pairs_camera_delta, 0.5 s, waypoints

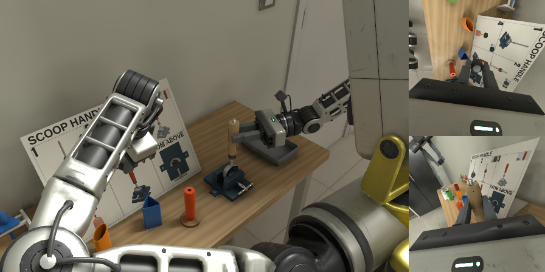R 79 -3 958, -98 19 -11, -20 -60 78, 26. L -163 51 733, -27 56 78, -61 -73 32, 26. Base. Camera 769, 0 -79 -61

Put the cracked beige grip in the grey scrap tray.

R: position x=+9 y=-114 z=-82 rotation rx=+0.5 ry=+0.3 rz=-1.1 grip=-11 | L: position x=+0 y=+0 z=+0 grip=-11
